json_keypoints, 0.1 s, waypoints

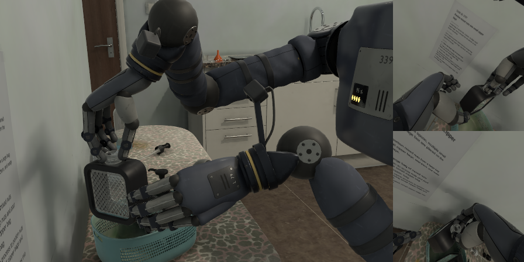R 580 2 940, -1 0 -100, 96 -27 -1, 15, tips 16 33 124, 22 63 126, 4 62 125, -12 56 122, -28 57 109. L 522 64 893, 60 -68 -43, -76 -65 -4, 63, tips 15 -8 124, 21 -86 126, 4 -86 125, -12 -87 122, -26 -84 111. Camera 555 565 1126, -19 -94 -27, -98 20 -3
{"right": {"points": [580.8, 1.8, 1060.0, 563.0, 6.6, 940.2, 596.5, -2.7, 939.9], "thumb": [16.0, 32.7, 123.9], "index": [22.0, 63.1, 125.6], "middle": [4.2, 61.7, 125.4], "ring": [-12.4, 56.1, 121.8], "little": [-27.9, 57.5, 109.2]}, "left": {"points": [449.3, 145.4, 944.5, 490.0, 37.1, 891.9, 553.1, 91.5, 894.9], "thumb": [15.4, -7.7, 124.4], "index": [21.0, -86.0, 125.6], "middle": [4.1, -86.1, 125.3], "ring": [-12.4, -86.8, 121.6], "little": [-26.3, -84.2, 110.5]}}

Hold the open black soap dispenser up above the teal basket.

{"right": {"points": [570.9, 3.2, 1059.7, 566.6, 5.1, 939.4, 586.0, -0.4, 940.3], "thumb": [20.2, 64.0, 109.7], "index": [20.3, 41.7, 116.8], "middle": [4.5, 50.3, 120.4], "ring": [-12.4, 56.4, 121.8], "little": [-27.7, 58.2, 109.2]}, "left": {"points": [449.7, 122.5, 942.8, 500.3, 18.5, 890.2, 558.2, 78.7, 893.2], "thumb": [15.4, -7.5, 124.4], "index": [21.0, -85.8, 125.7], "middle": [4.1, -86.8, 125.3], "ring": [-12.5, -87.4, 121.6], "little": [-26.6, -86.8, 109.4]}}
